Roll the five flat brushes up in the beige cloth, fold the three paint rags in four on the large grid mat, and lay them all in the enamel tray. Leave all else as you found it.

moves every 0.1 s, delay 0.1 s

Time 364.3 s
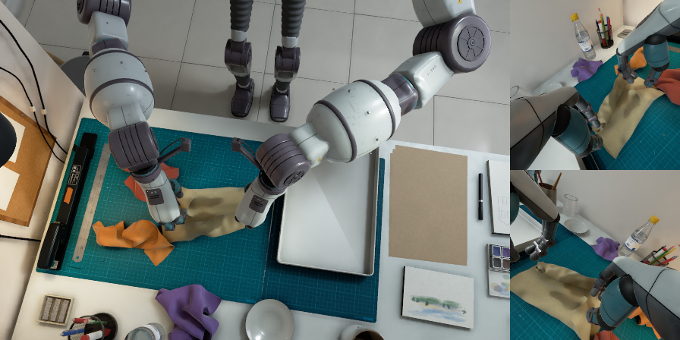C573 R449741301510598520507519402027t521534653i530581654m506582654e402703421 L496735301500595530537472589016t521460653i530423654m505424654e603674371

R484484513506498503500t501494500i500506500m500506500 L510496491497501499500t500507500i500494500m500493500
R489490509 L507497495498500499500t500510500i500490500m500490500
Lt500509500i500491500m500491500
Rt500499500
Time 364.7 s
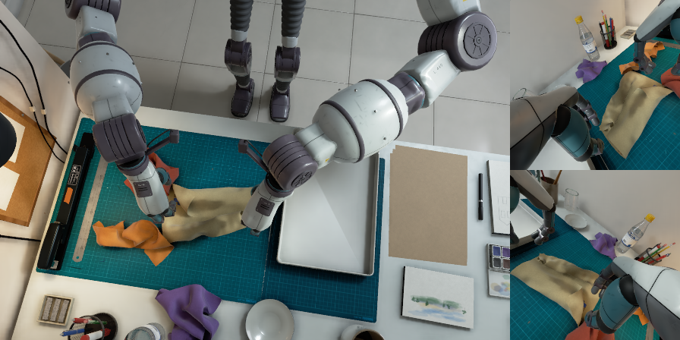C573 R444735306506597526509525404038t521529653i530587654m506587654e397699421 L499734298502596527537474589029t521467653i530417654m505417654e605673371

hold
L500500499
hold
hold
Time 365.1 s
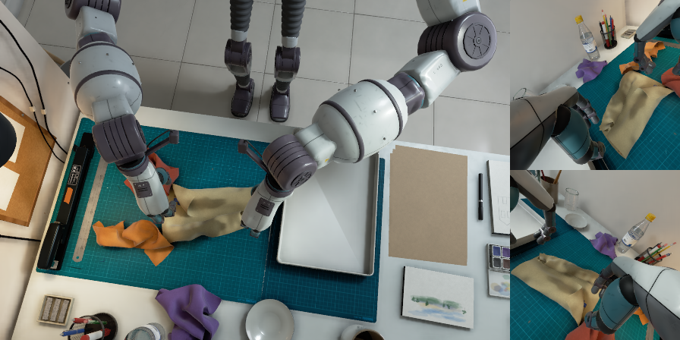C573 R444735306506596526509526404040t522528653i530588654m506588654e397699421 L499734298502596527537474589040t521472653i530412654m505412654e605673371

R501499500
hold
hold
hold
L501500495496506502500
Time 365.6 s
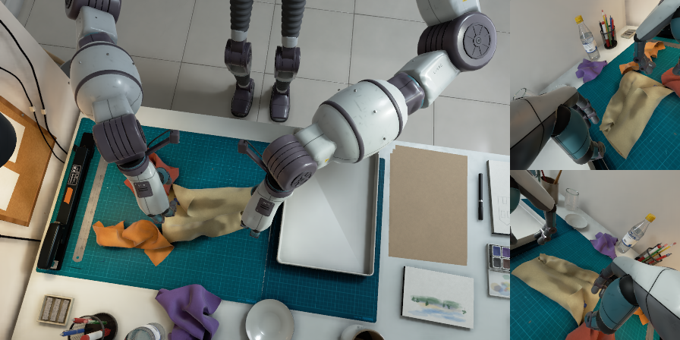C573 R444735306506596526509526404040t522528653i530588654m506588654e397699421 L499734298502596527537474589040t521472653i530412654m505412654e605673371

L502500490491512504500
L504500487489515506500
L504500487489515506500
L505500486489515506500
